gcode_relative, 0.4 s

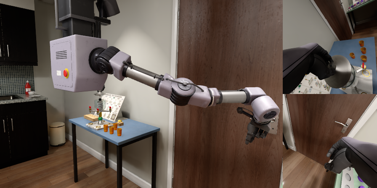R 467 -707 236, 3 26 -96, 100 2 4, 19, tips 14 30 125, 22 64 125, 5 63 125, -11 40 66, -27 38 60. L 522 589 357, 2 -2 -100, -69 73 -2, 16, tips 14 -30 124, 22 -63 125, 5 -59 125, -12 -43 56, -28 -40 51. Base. Camera -465 -887 557, 72 68 -13, 68 -73 1

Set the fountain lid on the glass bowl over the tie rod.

T1 G91 G1 X0.0 Y0.0 Z0.0 A0.0 B0.0 C0.0 S18.9
T2 G91 G1 X0.6 Y-0.5 Z-21.9 A-0.5 B1.3 C0.0 S1.2
